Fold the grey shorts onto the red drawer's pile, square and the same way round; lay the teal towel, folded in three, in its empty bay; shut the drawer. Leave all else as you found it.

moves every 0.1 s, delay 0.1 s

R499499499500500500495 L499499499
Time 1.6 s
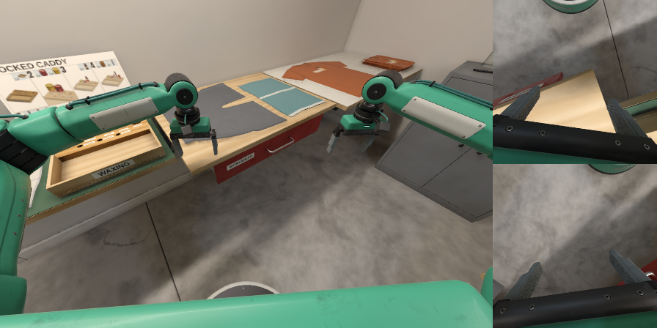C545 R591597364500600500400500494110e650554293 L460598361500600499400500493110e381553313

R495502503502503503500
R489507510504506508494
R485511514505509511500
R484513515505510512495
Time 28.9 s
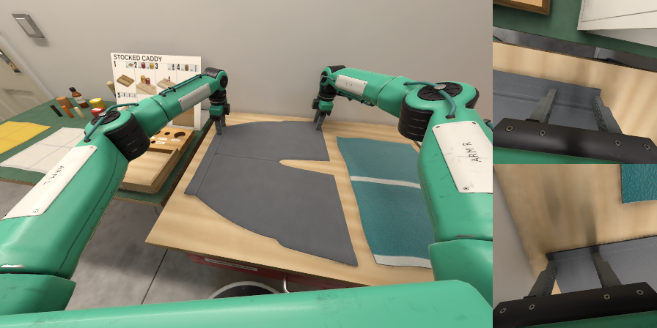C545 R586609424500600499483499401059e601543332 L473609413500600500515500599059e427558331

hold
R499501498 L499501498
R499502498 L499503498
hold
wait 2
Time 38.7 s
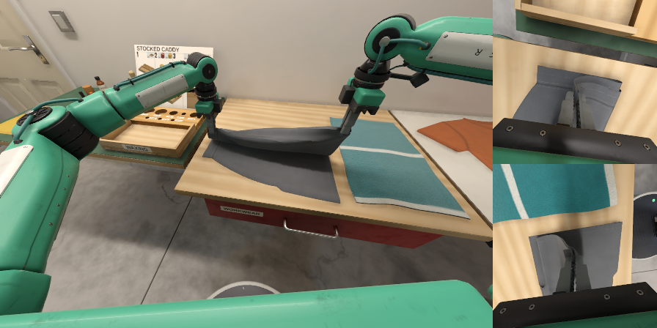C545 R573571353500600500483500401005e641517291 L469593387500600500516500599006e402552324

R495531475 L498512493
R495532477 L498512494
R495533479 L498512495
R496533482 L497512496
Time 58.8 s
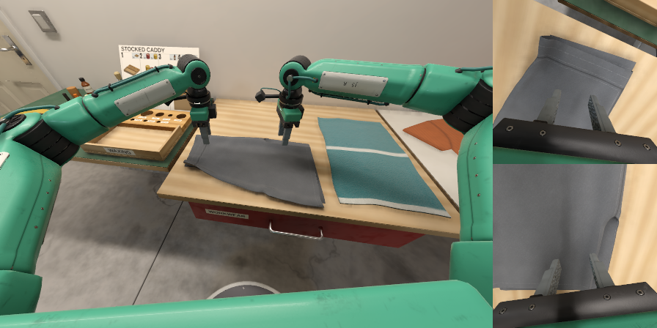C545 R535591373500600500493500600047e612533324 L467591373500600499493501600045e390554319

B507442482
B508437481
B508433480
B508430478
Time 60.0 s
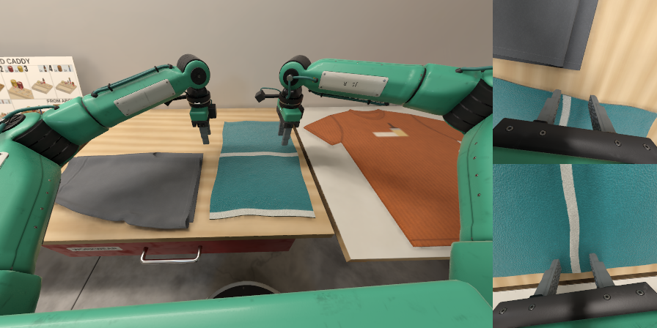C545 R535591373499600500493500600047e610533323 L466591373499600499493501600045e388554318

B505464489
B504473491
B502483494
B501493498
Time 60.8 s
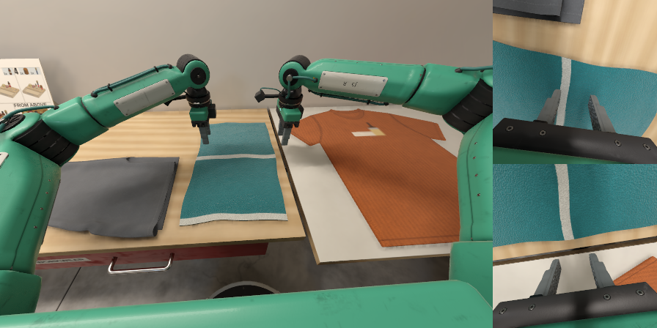C545 R535590373500600500493500600047e614533324 L467591373500600499493501600045e393554320

hold
hold
hold
R494500516 L496500515
R489500533499500500500 L493500531499500500500
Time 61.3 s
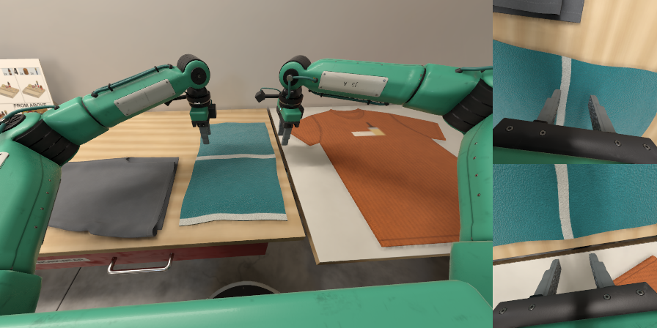C545 R535590373500600500493500600047e614533324 L467591373500600499493501600045e393554320

R486502541 L492502538
R487502540 L492503536
R488503537500500500500 L493503533500500500500
R488503536500500500497 L493504533
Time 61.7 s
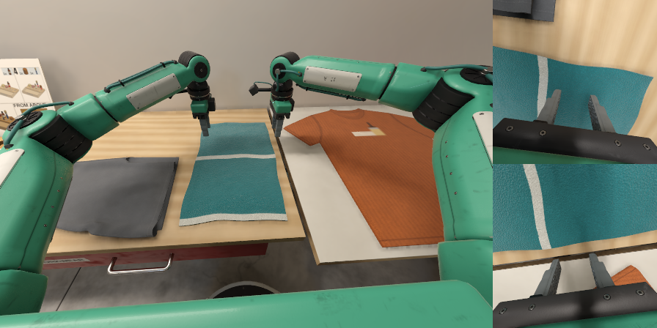C545 R530591388500600498493502600047e602535330 L464592387500600498493502600045e399554323

R488505535 L493506533500500500500
R489506535500500500500 L493507532e526499509
R490507533e459510512 L494507530500500500500e528497510
R490508532500500500500e456511511 L494507529500500500500
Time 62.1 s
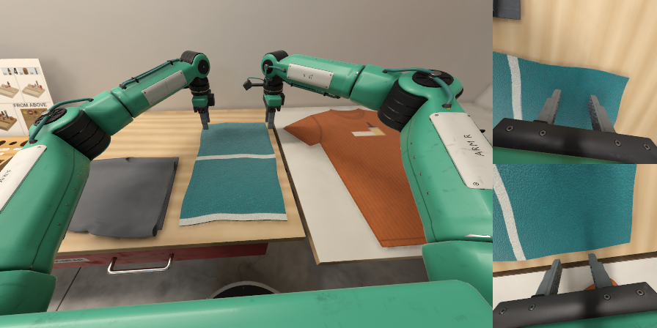C545 R525593403500600497493503600044e588538335 L461594401500600497493503600045e408553326

R490507532500501499500e450512509 L495508528500500500500
R491511530 L495511527500500500500
R493513526500500500500 L496513524500500500500
R494516522 L497515520
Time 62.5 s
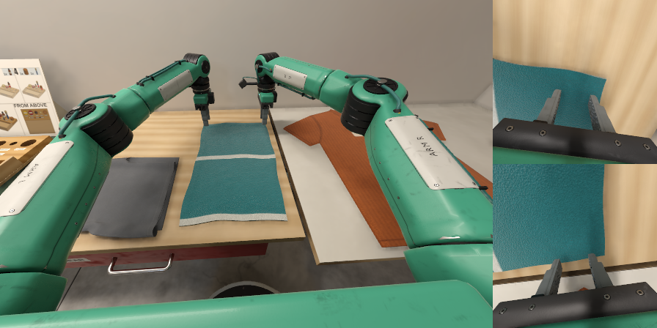C545 R521598417500600495494505600044e569544339 L458599413500600495493505600045e422553330

R496514517 L497514515
R497508507 L498508507
R500502500
hold
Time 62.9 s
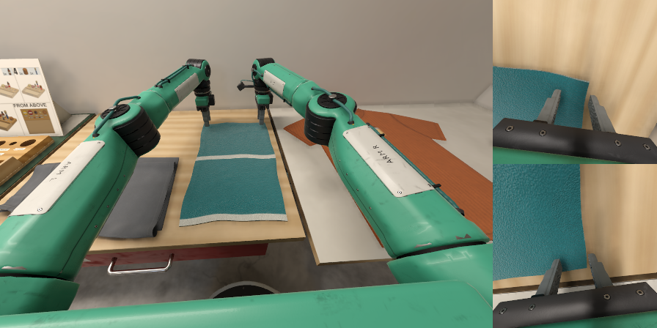C545 R519604424500600495493505600044e550551338 L457604420501600495493505600045e436554331

R501499496
hold
hold
hold
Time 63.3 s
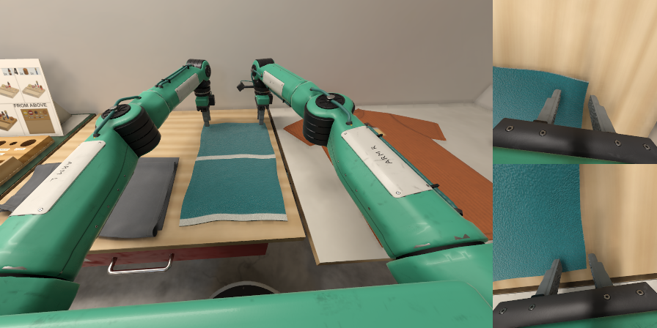C545 R519604425500600495493505600044e550551339 L457604421500600496493504600045e436554332

R502504497 L500505497
R503510497 L499510497
R503512497 L499512497
R502509497 L500508497
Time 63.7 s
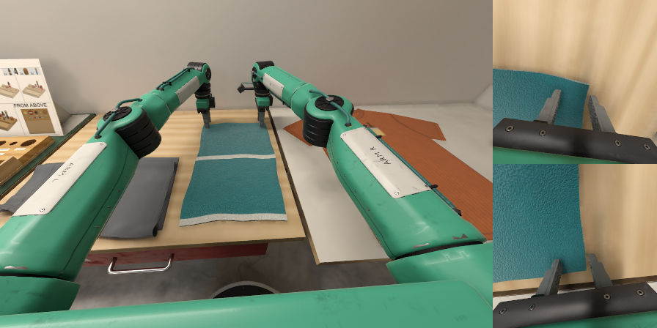C545 R520607425500600495493505600044e550552339 L457607421500600496493504600045e435555332

R501505496 L500505497
R501503496 L500503497
hold
L500501497
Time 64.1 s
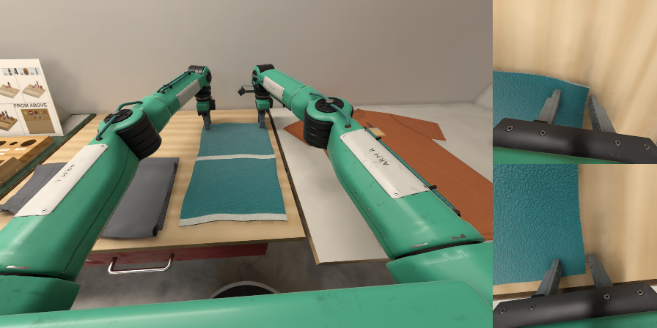C545 R520609425500600496493504600044e550553339 L457609421500600496493504600045e435557332

hold
hold
R501502495500500500497 L500501496500500500497
R501502494 L500501494
R501501493501500500497 L500501493500500500497
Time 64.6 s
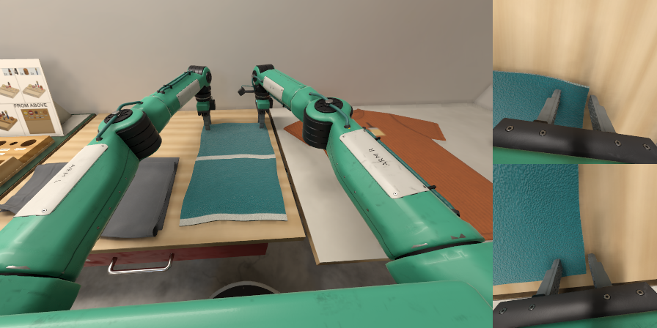C545 R520609425500600495493505600041e551553339 L457609421500600496493504600042e435557332

R501501493 L500501493
R501502493500500500497 L500501494500500500497
R501502493 L500501494
R501502493500500500497 L500501494500500500497
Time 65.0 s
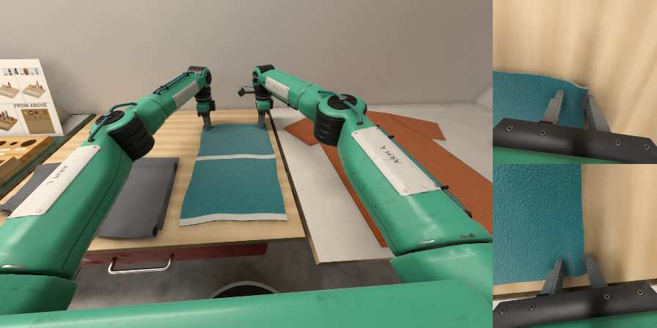C545 R520609423500600496493504600035e557552340 L457609419500600495494505600036e430558332

R501502494 L500501494
R501502494500500500497 L500501494500500500497
R501502494 L500501494
R501502495500500500497 L500501495501500500497
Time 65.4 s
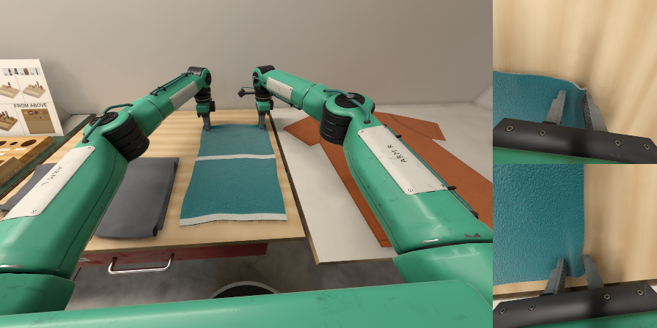C545 R520609421500600496493504600028e561551340 L457609417500600495494505600030e426558331

R500502495 L500501495
R500502497500500500497 L500501497500500500497
hold
R500502498500500500497 L500501499500500500497
